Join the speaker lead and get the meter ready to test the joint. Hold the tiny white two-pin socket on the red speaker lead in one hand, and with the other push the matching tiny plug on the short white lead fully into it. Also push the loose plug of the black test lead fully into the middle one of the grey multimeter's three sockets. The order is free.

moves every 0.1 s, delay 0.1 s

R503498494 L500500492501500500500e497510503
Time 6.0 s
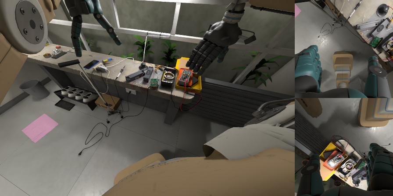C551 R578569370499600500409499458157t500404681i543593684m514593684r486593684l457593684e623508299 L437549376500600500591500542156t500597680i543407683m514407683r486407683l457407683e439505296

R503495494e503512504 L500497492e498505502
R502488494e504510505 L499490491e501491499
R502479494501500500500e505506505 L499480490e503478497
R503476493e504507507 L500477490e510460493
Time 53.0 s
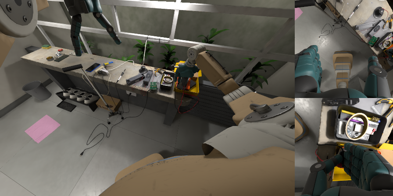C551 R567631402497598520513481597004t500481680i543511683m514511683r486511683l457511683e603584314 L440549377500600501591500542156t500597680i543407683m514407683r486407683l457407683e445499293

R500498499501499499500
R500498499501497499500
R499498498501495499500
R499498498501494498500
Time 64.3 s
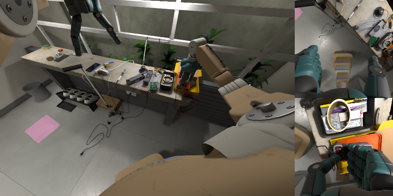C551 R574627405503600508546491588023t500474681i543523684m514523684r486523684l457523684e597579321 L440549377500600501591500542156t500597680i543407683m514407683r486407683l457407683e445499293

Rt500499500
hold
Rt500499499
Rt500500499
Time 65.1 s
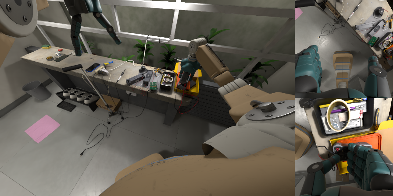C551 R574627406503600509546491588023t500474680i543523684m514523684r486523684l457523684e597579321 L440549376500600501591500542156t500597680i543407683m514407683r486407683l457407683e445499293

R500497498
R500496498
R499494498t500500501
R498494497
R496495495
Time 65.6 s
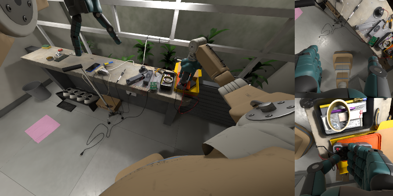C551 R573627405503600509546491588023t500474680i543523684m514523684r486523684l457523684e597579321 L440549376500600501591500542156t500597680i543407683m514407683r486407683l457407683e445499293

R495498493
R496500495
R499502497
R500502499
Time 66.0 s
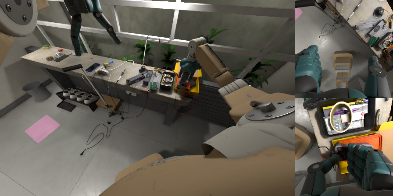C551 R572627404503600509546491588024t500474681i543523684m514523684r486523684l457523684e598580321 L440549376500600501591500542156t500597680i543407683m514407683r486407683l457407683e445499293

R500501499
hold
R501500499
R501500500
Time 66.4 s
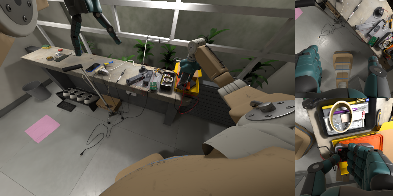C551 R572628404503600509546491588024t500474681i543523684m514523684r486523684l457523684e597580321 L440549376500600501591500542156t500597680i543407683m514407683r486407683l457407683e445499293

R501499500
R501499500
R501499500
Rt500501499
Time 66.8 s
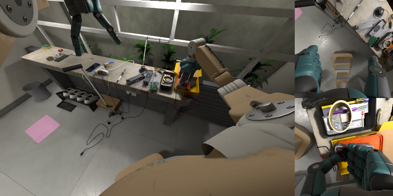C551 R572628405502600508546492588024t500474681i543523684m514523684r486523684l457523684e597580321 L440549377500600501591500542156t500597680i543407683m514407683r486407683l457407683e445499293

hold
hold
hold
hold
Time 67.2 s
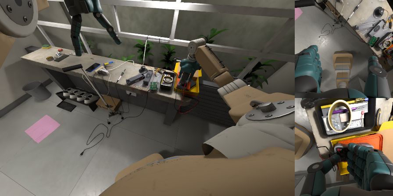C551 R573628405502600508546491588023t500475680i543523684m514523684r486523684l457523684e597580321 L440549377500600501591500542156t500597680i543407683m514407683r486407683l457407683e445499293

hold
R500498499
R501498499
R501498500t500499501
hold
R501498500
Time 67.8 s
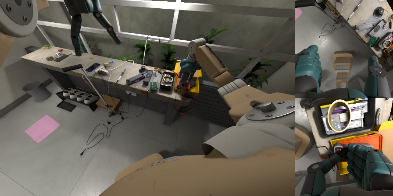C551 R573628405502600508546491588023t500474680i543523684m514523684r486523684l457523684e597580321 L440549377500600501591500542156t500597680i543407683m514407683r486407683l457407683e445499293

hold
hold
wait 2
Rt500501500
hold
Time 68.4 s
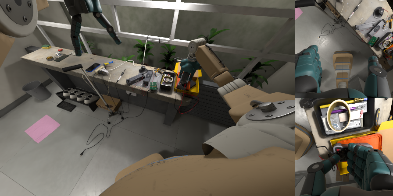C551 R573628406502600508546491588024t500473681i543523684m514523684r486523684l457523684e597580321 L440549377500600501591500542156t500597680i543407683m514407683r486407683l457407683e445499293

hold
hold
R500497499
R500496499
R500494498t500501500
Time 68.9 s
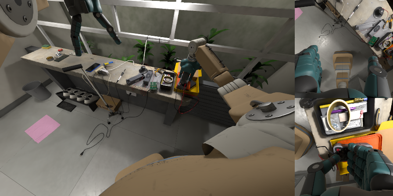C551 R573628406503600508546491588024t500474681i543523684m514523684r486523684l457523684e597580321 L440549377500600501591500542156t500597680i543407683m514407683r486407683l457407683e445499293

R499492497501500500500
R499493493503500499500
R498495490504500498500
R498497488504500497500
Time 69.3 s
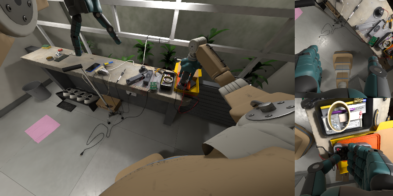C551 R570628404503599510547489588023t500474681i543523684m514523684r486523684l457523684e595581320 L437551378500600501591500542156t500597680i543407683m514407683r486407683l457407683e441500294

R497498488504500498500
R498501491503500499500
R500503495
R500504498
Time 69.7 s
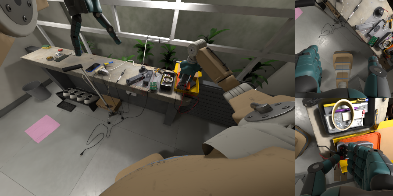C551 R572626401506598516546483587023t500474680i543523684m514523684r486523684l457523684e602581316 L440549376500600501591500542156t500597680i543407683m514407683r486407683l457407683e445499293

R500504499
R501502500
R502501500t500499500
R503501500
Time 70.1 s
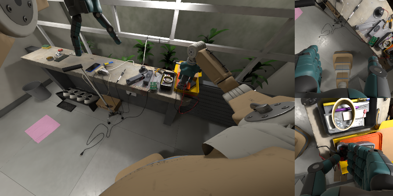C551 R572628401506599516546483587023t500475680i543523684m514523684r486523684l457523684e602582315 L440549376500600501591500542156t500597680i543407683m514407683r486407683l457407683e445499293

hold
R501500500501500499500
hold
hold
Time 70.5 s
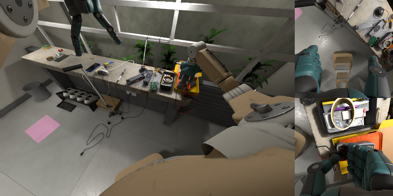C551 R573628401506599516546483587024t500474680i543523684m514523684r486523684l457523684e602582316 L440550377500600501591500542156t500597680i543407683m514407683r486407683l457407683e445499293

hold
hold
R500497498t500501500
R500496498
R500494498
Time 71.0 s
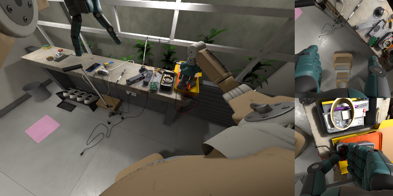C551 R573628401507598516546483587024t500474680i543523684m514523684r486523684l457523684e602582316 L440550377500600501591500542156t500597680i543407683m514407683r486407683l457407683e445499293

R500493498
R499493498
R498494498500497500500
R498495498500492499500
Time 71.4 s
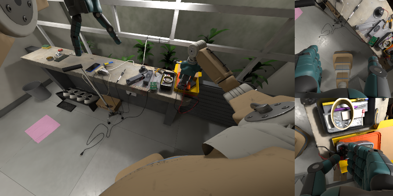C551 R573627401507598517545482587023t500474680i543523684m514523684r486523684l457523684e602582316 L440549376500600501591500542156t500597680i543407683m514407683r486407683l457407683e445499293

R498496499500487499500
R497497499499484499500
R497498498499482498500
R496498498500482498500
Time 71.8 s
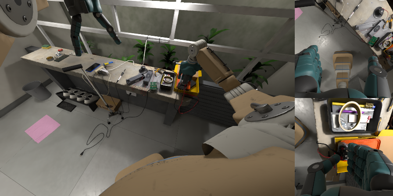C551 R572626401505598517526482595023t500474680i543523684m514523684r486523684l457523684e603581316 L440549376500600501591500542156t500597680i543407683m514407683r486407683l457407683e445499293

R496498499500482499500
R496497499499482499500
R497497499499482499500
R497497499500482499500
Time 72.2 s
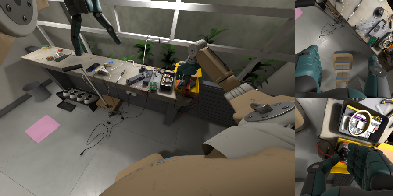C551 R570626401502598517499483599023t500474680i543523684m514523684r486523684l457523684e603581316 L440549377500600501591500542156t500597680i543407683m514407683r486407683l457407683e445499293

R497498499500483498500
R496498498499483498500
R496498498499482499500
R496497499500483499500
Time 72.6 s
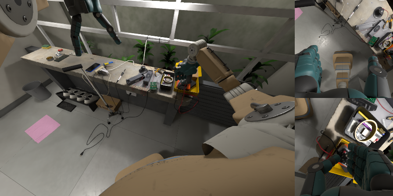C551 R569626401500599517472484595023t500474680i543523684m514523684r486523684l457523684e603581316 L440549377500600501591500542156t500597680i543407683m514407683r486407683l457407683e445499293

R498497499500486499500
R498497499500490499500
R499498499500495499500
hold
